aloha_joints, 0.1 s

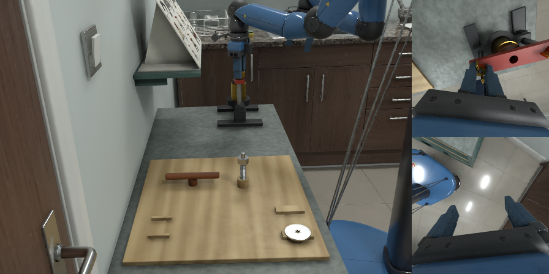R joints 46 -10 126 7 -111 90, 307 -412 1031, 15 1 -99, 72 -69 11, 94. L joints -34 29 70 0 -99 -162, 515 -83 997, 0 0 -100, -29 -96 0, 20. Torso joints 841. Base. Camera 335 1395 1408, 19 -89 -40, -98 -19 -4
[-0.600, 0.508, 1.221, 0.001, -1.731, -2.834, 0.21, 0.801, -0.168, 2.207, 0.126, -1.935, 1.579, 1.00, 0.841, 0.000, 0.000, 0.000]

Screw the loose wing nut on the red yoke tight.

[-0.601, 0.509, 1.219, 0.001, -1.730, -2.935, 0.53, 0.801, -0.168, 2.207, 0.126, -1.935, 1.579, 1.00, 0.841, 0.000, 0.000, 0.000]
